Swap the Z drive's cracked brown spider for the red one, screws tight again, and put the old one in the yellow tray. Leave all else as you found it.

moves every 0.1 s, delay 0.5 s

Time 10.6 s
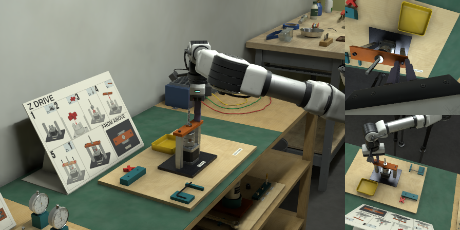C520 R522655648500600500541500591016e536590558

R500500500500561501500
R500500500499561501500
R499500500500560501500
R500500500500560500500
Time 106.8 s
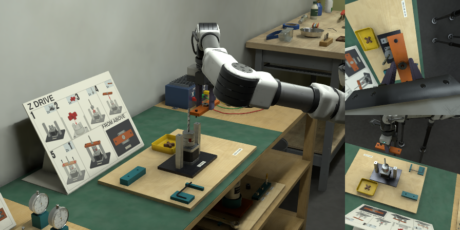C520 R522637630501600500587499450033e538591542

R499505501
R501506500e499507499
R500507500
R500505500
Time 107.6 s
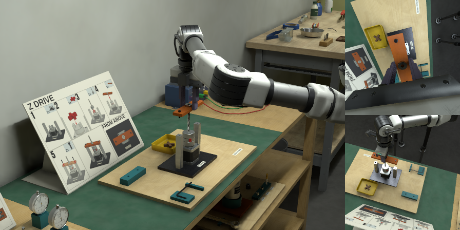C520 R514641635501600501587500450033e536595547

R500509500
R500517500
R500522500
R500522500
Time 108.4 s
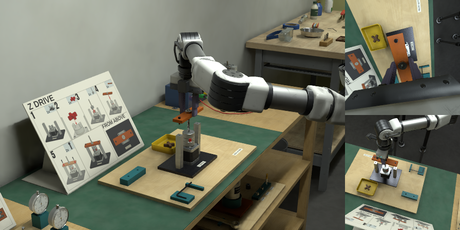C520 R514648635501600501587499450033e535598547

R500506500500499500500
R500504500500498500500
R500503499
R500502499501501500500
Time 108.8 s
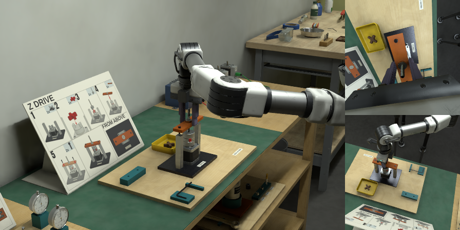C520 R514655635501600501587500450033e535601547

R499501500500502500500
R500500500500502500500
R500500500
hold
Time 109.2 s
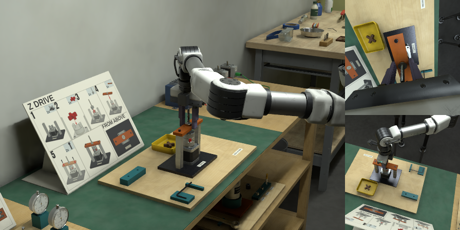C520 R514657635501600501587500451033e535602546

R500500501500499500500
hold
hold
R500501499500500500515
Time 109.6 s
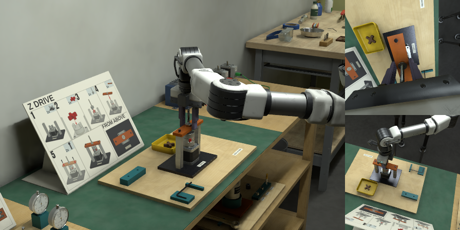C520 R514657635501600501586500449033e535602546

hold
hold
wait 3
R501498501
R503489506
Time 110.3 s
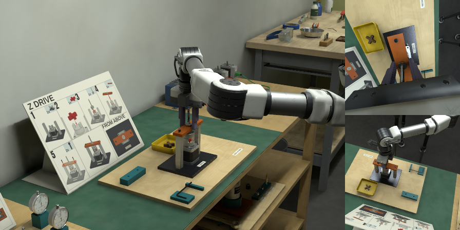C520 R514657635501600501587500450033e535602546

R507481512500499500468
R511483518500492500500
R512489520500483500500
R508495515500468500500
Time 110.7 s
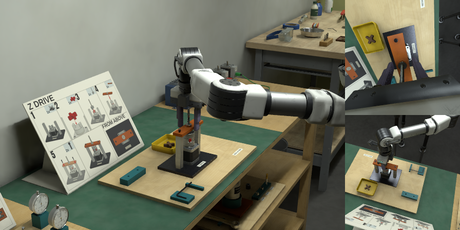C520 R514657635501600501587500450048e535602546

R504498507500456499500
R502499503500450499500
R501500503500449500500
R501501503500448500500
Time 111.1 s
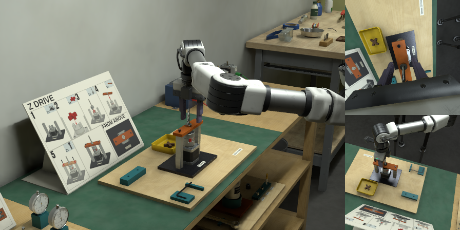C520 R518651640501600501590500457033e535598552

R502500503500448499500
R502500503500448499500
R501500502500449499500
R502500502500449500500
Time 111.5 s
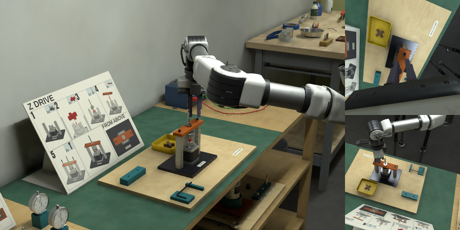C520 R519650644500600501596500529016e535594554

R502500503500448500500e502493504
R502500503500448499500
R502501503500449499500
R501500503500449499500
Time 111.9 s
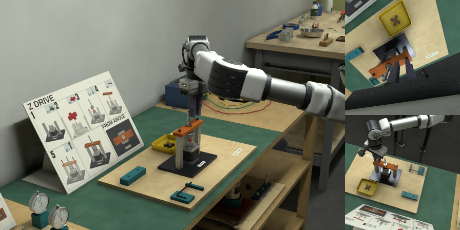C520 R520650645500600500557500582016e536590556

R502500503500448499500
R502501502500448500500
R502500503500452500500
R501500502500470500500
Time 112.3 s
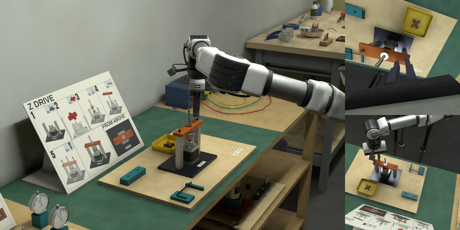C520 R521651646500600500475500597016e537586557

hold
R500501499500498500500
hold
R499500500
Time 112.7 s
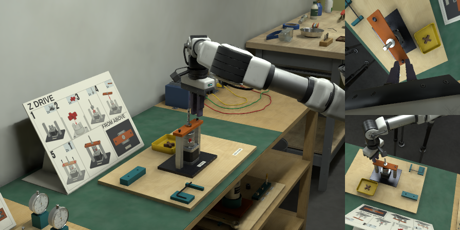C520 R522651647500600499420500561016e539581559

hold
R500501500
R500505500
R500509500
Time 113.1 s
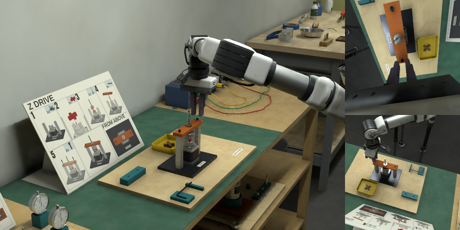C520 R522651648500600500411500545016e539581560

R501509500
R501507500501500499484
hold
R500501500500500500500
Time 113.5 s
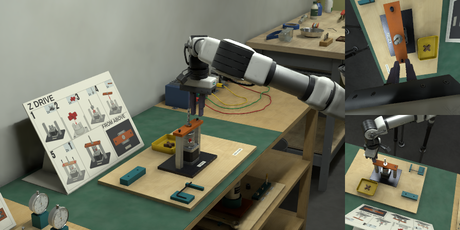C520 R522651648500600500411500545016e539581560

hold
hold
hold
R500500500500504500500
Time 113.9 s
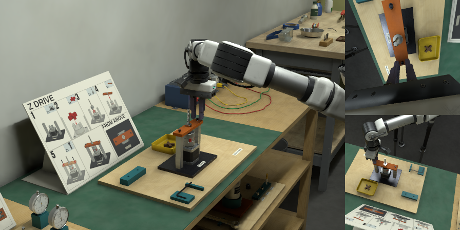C520 R522655648500600500411500545016e538583559

R500500500500525500500
R500501500500547501500
R500501500500557501500
R500501500500559500500
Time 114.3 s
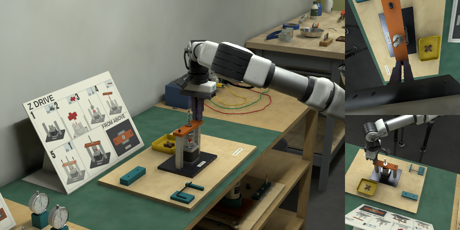C520 R522655648500600500411500545007e538582560

R500501500500559500500
R500501500500559501500
R500501500500559501500
R500501500500559500500
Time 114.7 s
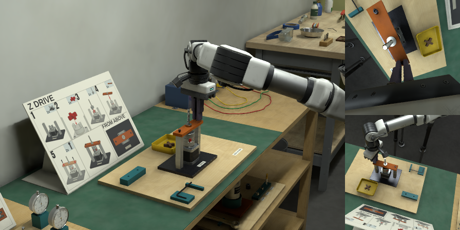C520 R522655648500600500449500586007e537586559

R500501500500560500500
R499501500500560500500
R499501500500559501500
R499501500500559501500
